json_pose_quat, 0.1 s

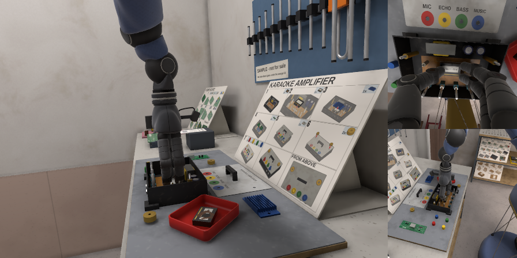R 622 -66 49, 0 0 -100, -26 -97 0, 33, tips 0 -28 177, 15 27 178, -15 27 178. Base. Camera 419 -614 252, 45 88 -16, 88 -46 -7
{"arm": {"position": [0.622, -0.066, 0.049], "rotation": [0.002, -0.991, 0.131, 0.002], "gripper": 0.033, "thumb": [0.000, -0.028, 0.177], "index": [0.015, 0.027, 0.178], "middle": [-0.015, 0.027, 0.178]}, "base": [0.000, 0.000, 0.000]}

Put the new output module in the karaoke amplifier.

{"arm": {"position": [0.622, -0.066, 0.057], "gripper": 0.036, "thumb": [0.000, -0.031, 0.177], "index": [0.015, 0.029, 0.178], "middle": [-0.015, 0.029, 0.178]}}
